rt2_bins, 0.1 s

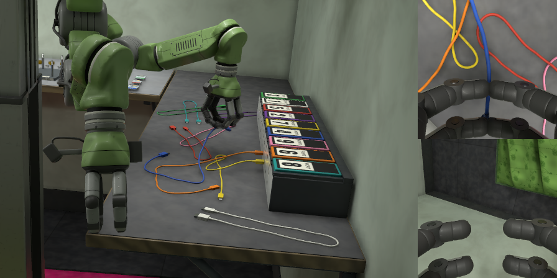R 160 -661 129, 7 -40 -91, 1 91 -40, 26, tips 18 -21 130, 18 21 130, -18 21 130, -18 -21 131. L 433 56 79, -1 0 -100, -70 71 1, 0, tips 18 7 132, 18 -5 132, -18 -6 129, -18 6 129. Base. Camera 190 -1385 523, 14 94 -31, 99 -12 8

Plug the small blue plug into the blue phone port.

0 128 128 128 128 128 128 203 128 128 128 128 128 128 128 128 128 128 128 128 134 134 117 128 128 128 255 128 128 128 128 128 128 128 128 128 128 128 128 128 128 128
